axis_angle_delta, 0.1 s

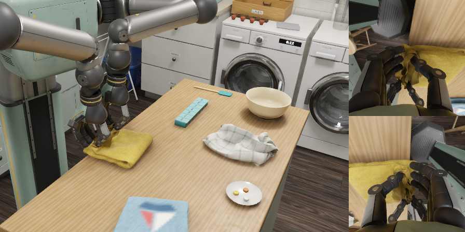R 325 -44 48, -9 6 -99, -94 -32 6, 15, tips 0 -17 145, 23 15 146, 0 15 147, -23 15 146. L 291 63 47, -3 -10 -99, 95 32 -6, 14, tips 0 17 145, 23 -15 146, 0 -15 146, -23 -15 146. Base. Camera 1120 -639 708, -55 67 -50, 75 65 6

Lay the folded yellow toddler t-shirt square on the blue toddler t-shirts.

right position: -0.4 -0.2 -0.1; rotation: -0.24 0.94 0.23 2.0; gripper: 1.9; thumb: 0.0 -0.2 0.0; index: 0.0 0.3 0.0; middle: 0.0 0.2 0.0; ring: 0.0 0.3 0.0
left position: -0.4 -0.2 0.0; rotation: -0.27 0.93 -0.26 2.0; gripper: 2.0; thumb: 0.0 0.4 0.0; index: 0.0 -0.4 0.0; middle: 0.0 -0.4 0.0; ring: 0.0 -0.4 0.0
base: 0.0 0.0 0.0
